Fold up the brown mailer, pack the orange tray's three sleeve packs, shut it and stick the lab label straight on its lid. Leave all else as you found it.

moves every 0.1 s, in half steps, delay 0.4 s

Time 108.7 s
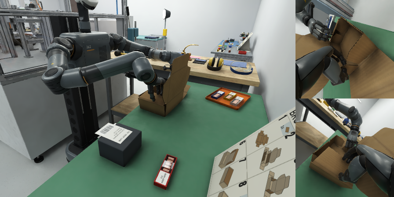C526 R512589436513598515554481582044t515518623i526578625m506578624r485577621e410559407 L547599481539589477549501587000t517465608i524452608m506455563r486457556e505562589

Rt499503499i500499500
Rt499497499i500498500r500499500
Rt499503500i500497500 Lt506480489i499518482
R498500496t499503500i500502500m500504500r500504500
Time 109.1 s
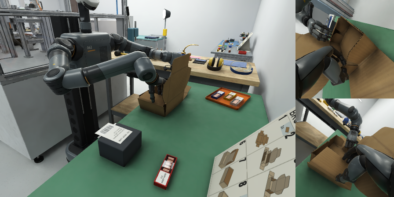C526 R514589436511598514554482582054t519508625i527579625m506578624r485578621e410559407 L548599480538590478549501587000t517465608i524452608m506455563r486457556e505562590

R492478493497502504500t498505500i500504500
R483452488495502504500i500505500m500504500
R474436475497502504500t500501500
R467436460t500503500i500498500m500498500r500498500
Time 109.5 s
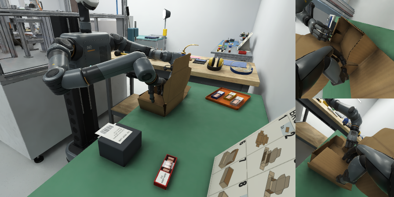C526 R513589436512598515554481582054t518508624i526579625m506578624r485578621e410559407 L548599480538590477549502587000t517465608i524452608m506455563r486457556e505562589

R460446446507500497500t501509500i500495500e466478485
R456462437515500490500t501518498i499489499m500495499r500496500e453488485
R453482430524500486500t502528493i499484497m500491498
R452496428531498481500t500496500i500499500m500498500
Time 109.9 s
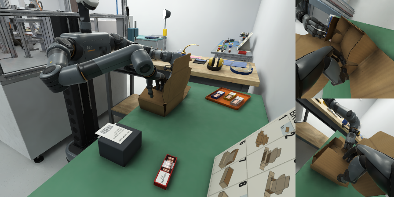C526 R510580433510599513556484581054t516512624i527583625m506582624r484582621e408555405 L548599480538590477549502587000t517465608i524452608m506455563r486457556e505562589

R459506438532498478500m500501501
R470512452529500482500t499483503
R486510476517500489500
Ri500501500
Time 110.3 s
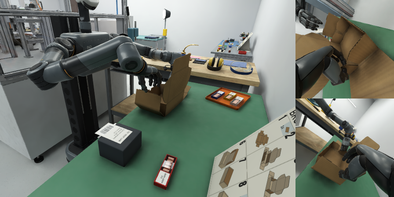C526 R501571420517596523555471579028t518530622i526572624m506576623r485578621e398553402 L548599480538590477549502587000t517465608i524452608m506455563r486457556e505562589

hold
hold
hold
R502508499504500498500 Lt506479489i499518483
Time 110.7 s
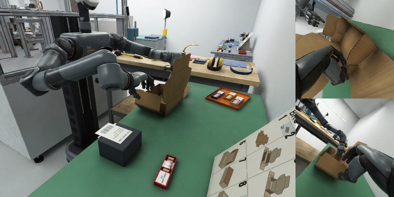C526 R494572411529586541549449571043t517517623i526576625m506577624r485578621e391559403 L548599480538590477549502587000t517465608i524452608m506455563r486457556e505562589

R506548504517500489500
R512586507529500482500 L502502499
R522580523526500485500e510558524
R531548541519500489500e513536518
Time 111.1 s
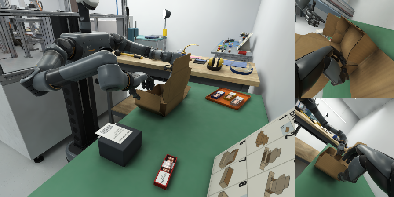C526 R494572411529586541549449571044t517517623i526577625m506577624r485578621e391560403 L548599480538590477549502587000t517465608i524452608m506455563r486457556e505562589

R538520555e516524514
R540508560e520518513
R540500560e520510510
R540500559e520508508
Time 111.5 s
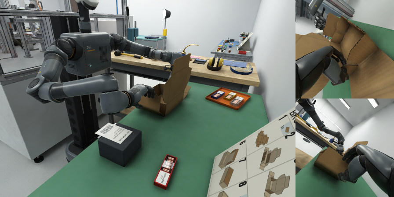C526 R497585414537575555543434562044t517517623i526577625m506577624r485578621e392570407 L548599480538590477549502587000t517465608i524452608m506455563r486457556e505562589

R532500547e518504505
R523504533495500503500
R516508523485500510500
R511512519475500517500
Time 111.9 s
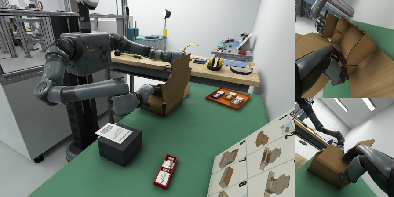C526 R506588427539572557541431559044t517517623i526577625m506577624r485578621e397574409 L548599480538590477549502587000t517465608i524452608m506455563r486457556e505562589

R510516515467500523500 Lt506478488
R510518515462502527500
R509524514459502529500
R508528512455500531500
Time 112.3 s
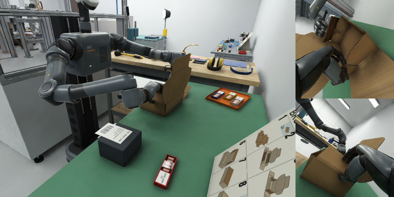C526 R511589435536576553543435563044t517517623i526577625m506577624r485578621e401573410 L548599480538590477549502587000t517465608i524452608m506455563r486457556e505562589

R506534508458500527500
R503538505461500525500t500503500i500497500m500501501r500497500
R499540498470500521500t500504500i500498500m500499501r501494500
R494544492481500516500t500507500i500496500
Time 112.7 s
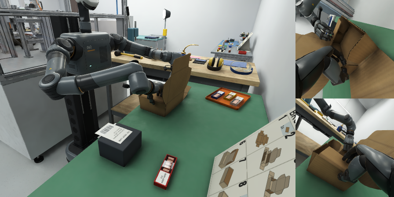C526 R513593437519594529554465577045t517516623i526577625m506578624r485578621e406564407 L548599480538590477549502587000t517465608i524452608m506455563r486457556e505562589

R491550486488500512500
R489554481494500510500m500498501e497502499
R485554478497500508500
R505504497499500503500 L505504496
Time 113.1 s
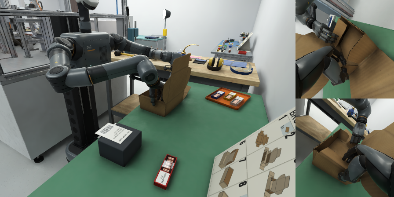C526 R514597438503600503557496582044t517517624i526577624m506579624r485575621e413557408 L548599480538590477549502587000t517465608i524451608m506455563r486457556e505562589

R509504500497500504500r500498499
Rr500498499
Rt501505499r500499500 L500504500500500500500
hold
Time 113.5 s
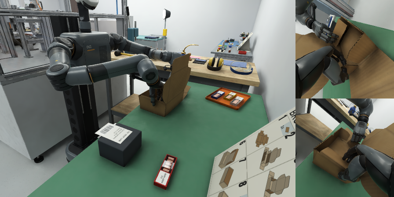C526 R513597437503600501557497582043t517520624i526579625m506580624r485575621e413556407 L548599481538590477549502587000t517465608i524451608m506455563r486457556e505562589

L501502497
hold
R499508498503500501500 L502502499t506478487i499518484
R498512496508500498500
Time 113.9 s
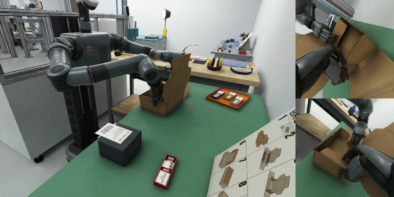C526 R514596437503600501557498582043t517519624i526577625m506579625r485572621e414556408 L548599480538590477549502587000t517465608i524451608m506455563r486457556e505562589

R497516495512500497500
R497520493
R497520495
R497520495
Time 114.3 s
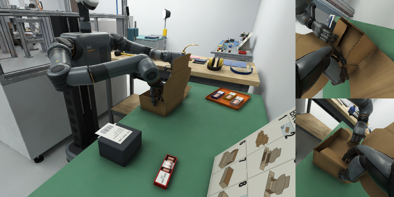C526 R514597437503600501557498582043t517519624i526576625m506578625r485572621e414556408 L548599480538590477549502587000t517465608i524451608m506455563r486457556e505562589

R497522493
R494522492
hold
R497520495
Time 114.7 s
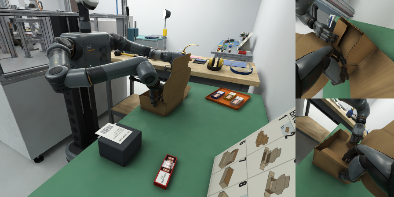C526 R514597437506600506557492582041t517520623i526576625m506578625r485572621e412558407 L548599480538590477549502587000t517465608i524451608m506455563r486457556e505562589

Rr500499500
hold
hold
hold
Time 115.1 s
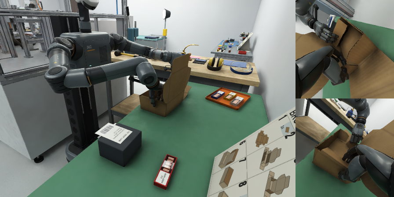C526 R514597437506600506556491582041t517520623i526577625m506579625r485573621e412558407 L548599480538590477549502587000t517465608i524451608m506455563r486457556e505562589

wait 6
Lt503486493i499511492
Lt501498499i500502499
Lt500501500i500499500
Lt500502500i500499500
Lt500502500i500498500
Lt500502500i500498500
L501502497t500507500i501489500m500501503r500501503
Lt500511500i501484500m500501507r500502506
Lt500510499i501485500m500502507r500503507
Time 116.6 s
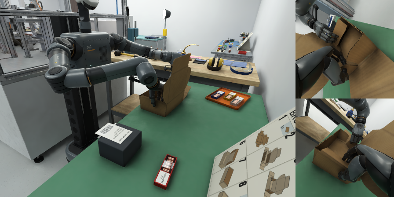C526 R514597437506600507557491582041t517520623i526577625m506579625r485573621e412558407 L548599480538590477549502587000t517467608i524450609m506455563r486457556e505562589

Lt501504499m500500507r500501506
Lt500499499m500500505r500500504
Lt500498500r500500503
Lt500501500i500497500m500500502
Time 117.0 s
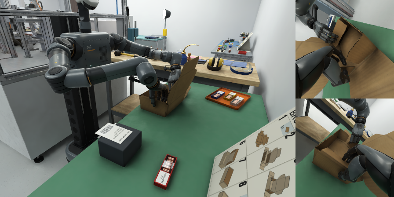C526 R514597437506600507557491582041t517520623i526577625m506579625r485573621e412558407 L548600480538590477549502587009t517473608i525440609m506456566r487458559e505562589

L501498497
L496488500t500503500i500497500
L487468506
L481454511
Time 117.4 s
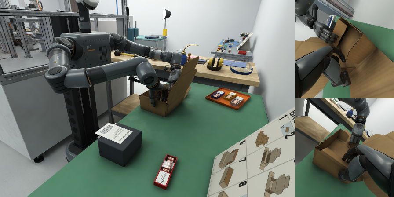C526 R514597437506600507557491582041t517520623i526577625m506579625r485573621e412558407 L548599480538590477549502587016t517477607i526431609m506456574r487459566e505562589

L479448512
L482452509499494503500t500504500i500496500
L487472506497478508500
L493486503493460512500t500504500i500496500
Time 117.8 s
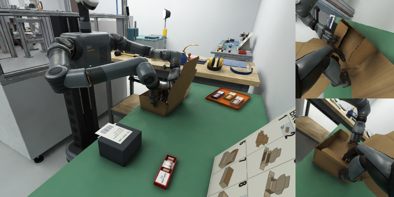C526 R514597437506600507557491582041t517520623i526577625m506579625r485573621e412558407 L547596481538590477549502587020t517479608i526428609m506456575r487460566e505561591

L494488501490446516500t500506504i500494504
L492488502489436519500t500504503i500496503
L492486502489434519500t500508509i500492509
L492488502488434517500t500504504i500496505
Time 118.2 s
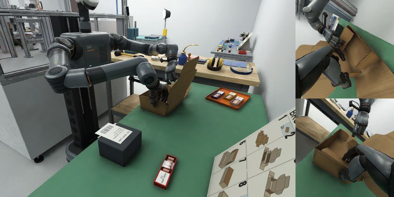C526 R514597437506600507557491582041t517520623i526577625m506579625r485573621e412558407 L542586484538590479542504591025t517482608i527425609m506456575r487460566e504557595

L492492502488434517500t500507508i500492510
L492498502489436519500t500507508i500497507
L490502503487434520500i500497505
L491508504488434517500i500499502
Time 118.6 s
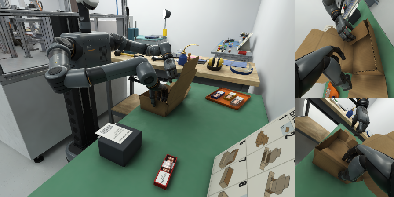C526 R514597437506600507557491582041t517520623i526577625m506579624r485573621e412558407 L540583485534593487497515599034t517488612i527418614m506456575r487460566e502559599

L491512504488434517500
L490514503491438518500
L492512502492448515500
L496510502494462512500
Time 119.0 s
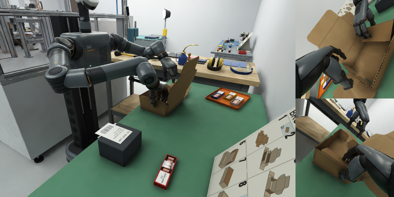C526 R514598437506600507557491582041t517520623i526577625m506579624r485573621e412558407 L538581487525597493448520583047t517497623i527411624m506456575r487460566e501566596

L500508500498480505500
L501504497
hold
hold
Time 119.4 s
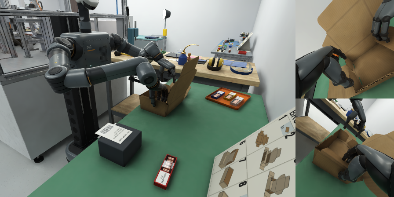C526 R514598437506600506557491582041t517520623i526577625m506579624r485573621e412558407 L535583488516598493415518549048t517498623i528410625m506456575r487460566e500573588

Lt500501500i500498500
Lt500508500i501490498m500497509r500500503
Lt500522496i502476492m500479531r500495522
Lt500531489i503470487m500442538r497461546
Lt500529485i503473485m500420521r494424538
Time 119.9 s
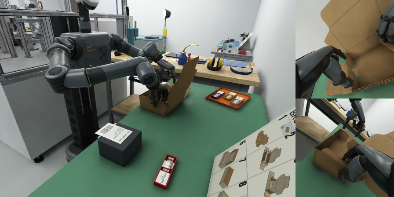C526 R514598437506600506557491582041t517520623i526577625m506579624r485573621e412558407 L535584488515599493410516541048t517498623i528410625m506456575r487460566e500574586

Li502483488m500439502r493422514
Lt501508492m500470493
Lm500488495
Lr499490494
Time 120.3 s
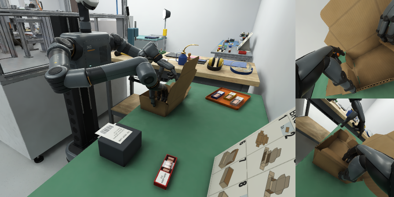C526 R514598437506600506557491582041t517520623i526577625m506579624r485573621e412558407 L534584488515599493410516541091t516518620i530387618m506435607r487453593e500574586

Lt500501499
L504508498501498502500m500499499
L507524497502494504500
L509538496503492505500
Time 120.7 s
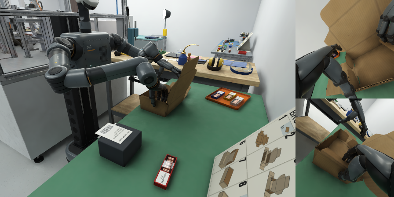C526 R514598437506600506557491582041t517520623i526577625m506579624r485573621e412558407 L535584488515599493410516541096t517536607i532371606m506373609r480376608e500574586

L510544497503492505500
L510538497502492504500
hold
L503506496501500502500
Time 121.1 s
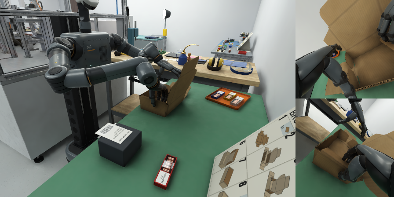C526 R514598437506600506557491582041t517520623i526577625m506579624r485573621e412558407 L535586488514599494409515539096t517537606i532370606m506369607r480370604e500575586

L501502497
hold
R496518497502500504500r500500501 L502504499501500502500
R497512499504500503500t500501500i500498500r500501500 L502506499503500507500
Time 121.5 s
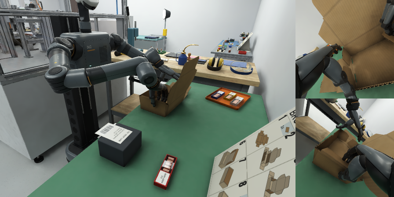C526 R514598437506600506557491582041t517520623i526577625m506579624r485573621e412558407 L536593488511599496407512535096t517537606i532370606m506369607r480369604e499577585

R496504500508498498500t500497500i500499500m500498500r500503500 L501508497504500509500e506492495
R495498498513498494500t500496500i500501500r500503500 L501508497
R494492496517500489500r500503500 L502506499t500496503i499504504m500504504r500504504
R496486495519500489500t500498500 L503504501499500498500t499493505i500504503m500502501
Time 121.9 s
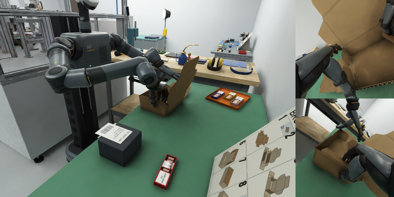C526 R514598437506600507557491582041t517520623i526577625m506579624r485573621e412558407 L536593488510599496407511535096t517537606i532370606m506369607r480369604e499577585

R497488495517500489500 L503502501498500496500t499483511i500510506m500505502r501505505
R500494496 L502504499498500496500t499472515i499517509m500509503r500505504
Ri500499500 L504506500497500495500i500513507
R503500501m500498500 L508510503499500494500i500509505m500506504r500504503
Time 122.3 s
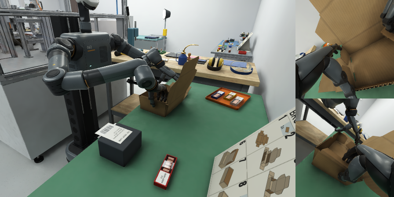C526 R513597437511598516556481581045t517517623i526578625m506578625r485577621e409561407 L537595488506600498407507535096t517537606i532370606m506370608r480370604e500576584

L508512503499500494500t500493503i500502502r500504503
L506508499497500495500t501500500i501499501m500500502r500504503
Rt500501500 L502498499497500495500t500501500i501500501m500501502r500503503
R497500499 L499498498t500491502i499512507m500512508r501507505
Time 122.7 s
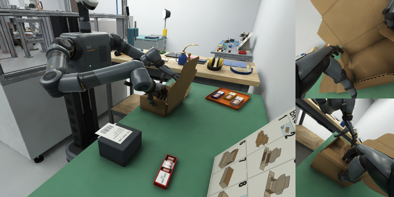C526 R512595436516596523555472579045t517516623i526578625m506578625r485577621e407562407 L537593487509600496407510535096t516517618i530385615m506379612r480376610e500576584

Lt500485502r501507505
Lt501485502i499511505m500510505r501510506
Lt501489501i500508502m500507503r501507504
Lt501522494i501491497m500496500r500500499
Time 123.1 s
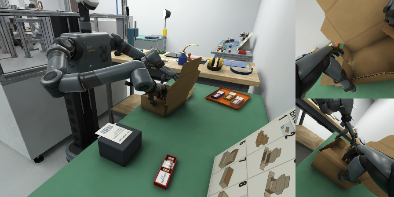C526 R513595436516596523555472579045t517516623i526577625m506577625r485577621e407562407 L538595488512599495407513535096t516511622i530386617m506381615r481381614e499577586

Lt501529492r500497498
Lt500522494
Rm500500499 Lt500505498
R501502502 L498498501t500498501
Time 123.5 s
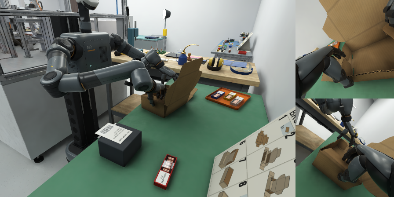C526 R513595436516596523555472579045t517516623i526577625m506577625r485577621e407562407 L538595488513599495407514535082t517496624i528400624m506394623r482391620e499577586

Lt500497501
Rt500501501 L499498503
Rm500500501
hold
